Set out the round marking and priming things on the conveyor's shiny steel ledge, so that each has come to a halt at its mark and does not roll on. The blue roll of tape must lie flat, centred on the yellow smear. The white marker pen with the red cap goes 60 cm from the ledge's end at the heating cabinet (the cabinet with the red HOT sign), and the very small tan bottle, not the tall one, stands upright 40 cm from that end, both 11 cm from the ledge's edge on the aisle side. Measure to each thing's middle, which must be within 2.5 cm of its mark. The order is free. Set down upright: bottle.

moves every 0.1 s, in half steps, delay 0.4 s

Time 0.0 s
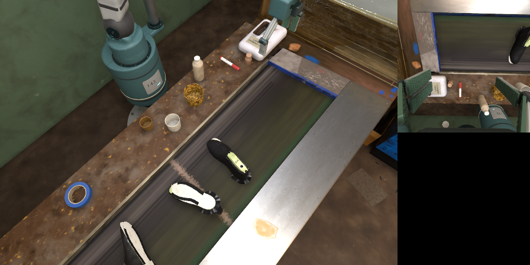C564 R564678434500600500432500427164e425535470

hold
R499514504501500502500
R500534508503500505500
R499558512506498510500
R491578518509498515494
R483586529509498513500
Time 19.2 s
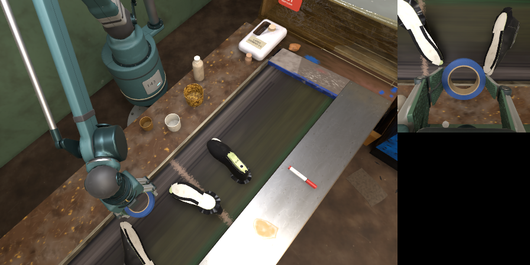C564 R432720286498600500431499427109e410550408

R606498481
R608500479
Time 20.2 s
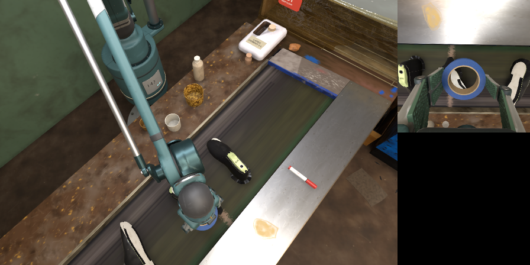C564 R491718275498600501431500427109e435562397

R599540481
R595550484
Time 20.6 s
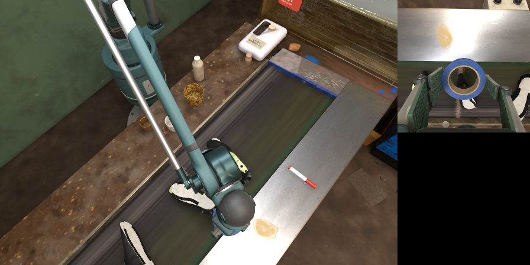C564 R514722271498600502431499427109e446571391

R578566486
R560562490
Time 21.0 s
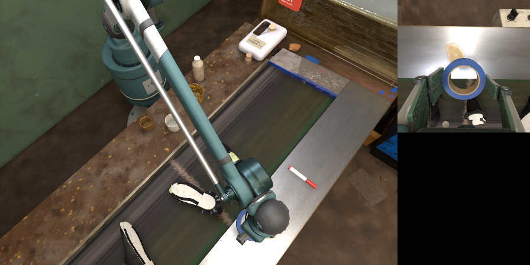C564 R535732267498600501431500427109e459584383

R509530498
R500514500499500498500
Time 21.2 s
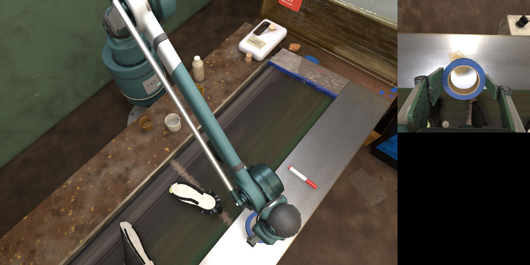C564 R542738266498600501432500427109e464591380

hold
hold
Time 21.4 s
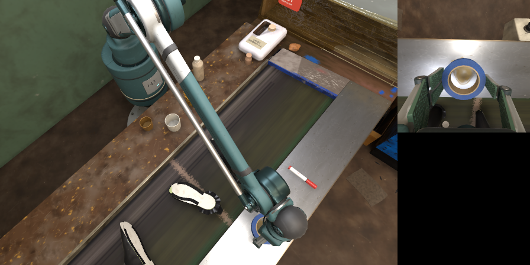C564 R549746265499600501432500427109e468596378

R500512500
R500522500
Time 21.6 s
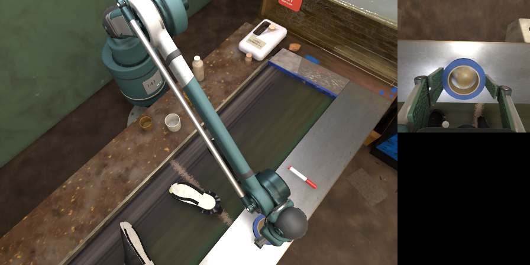C564 R550749265499600500432500427109e469598377

R500524500
R500518500500500500531
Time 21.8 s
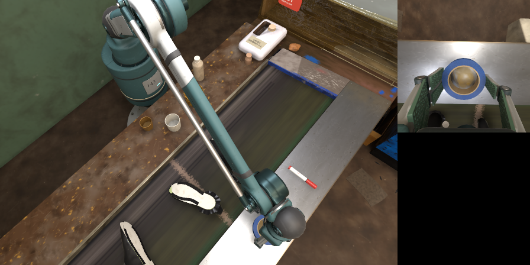C564 R550750265500600500432500427109e469598377

R500510500
hold
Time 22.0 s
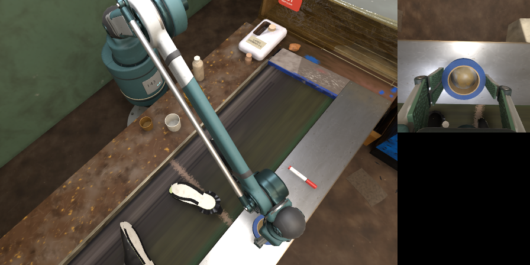C564 R550751265500600500432500427109e469598377

hold
hold
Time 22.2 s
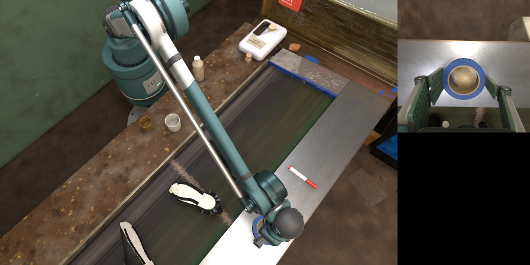C564 R550754265500600500432500427109e469600376

hold
hold
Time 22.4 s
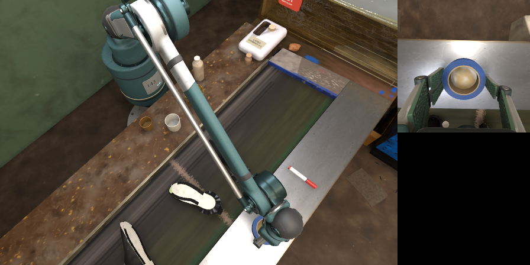C564 R550755265500600500432500427109e470600376

hold
R502478500
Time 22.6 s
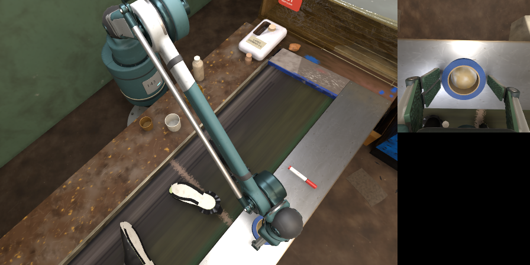C564 R550755265500600500432500427140e470600376

R501456506500498500500
R500442533500492500500
R501442562500484500500
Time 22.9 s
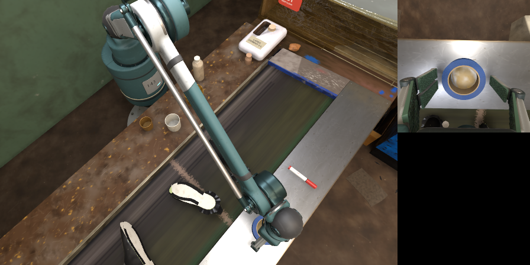C564 R550755265500600500432500427141e470600376

R501450587500478500500
R499466595500476500500
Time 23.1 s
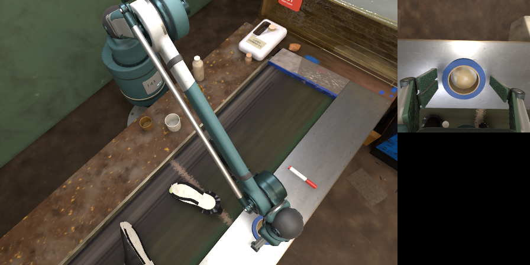C564 R550753265500600500432500427141e469599376

R500474601502476500500
R501480603502476500500
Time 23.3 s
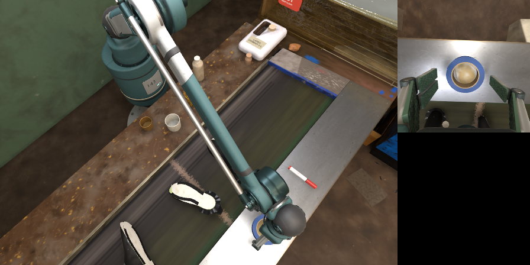C564 R550747268500600500434500425141e468594380

R501486603502474500500
R503488606503474503500
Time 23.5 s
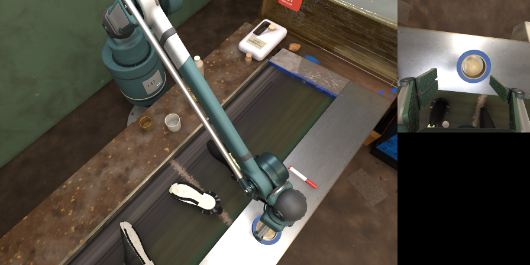C564 R550741277500600499440500420141e466586386

R501490605503474503500
R501492605504474501493
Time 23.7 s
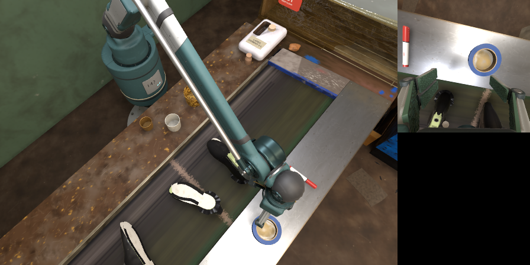C564 R550739286501600499446499416141e465579393

R501492605504474501500
R503494606504474501487
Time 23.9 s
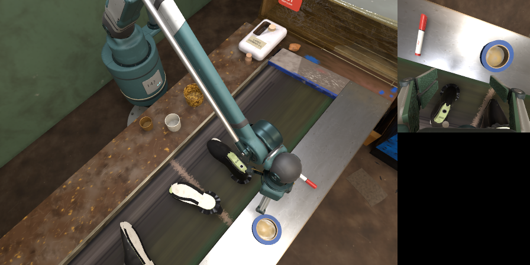C564 R550737297501600498455499411141e464573400

R501494605504474501500
R501494605504474501481
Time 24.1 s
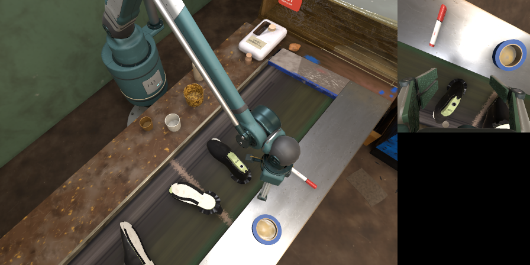C564 R550735312501600498467498406141e463568406

R501494605503474503500
R501494605503474503494
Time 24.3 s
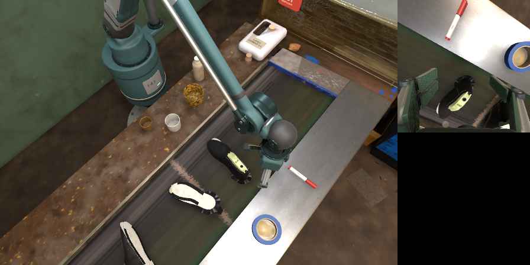C564 R550734324501600498477498403141e462564413

R501494605504474501500
R501494605504474501494
